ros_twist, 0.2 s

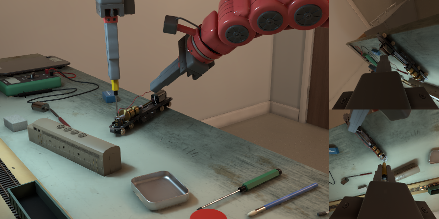R 655 -189 971, 0 0 -100, 37 93 0, 10. L 527 -247 909, 23 -75 -62, 45 65 -61, 0. Camera 991 447 1140, -54 -78 -32, -82 58 -3

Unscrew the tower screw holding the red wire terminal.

right_twist: {linear: {x: 0.000, y: 0.000, z: 0.000}, angular: {x: 0.01, y: 0.01, z: 0.65}}
right_gripper: {position: 0.001}
left_twist: {linear: {x: 0.000, y: 0.000, z: 0.000}, angular: {x: 0.00, y: 0.00, z: 0.00}}
left_gripper: {position: 0.000}
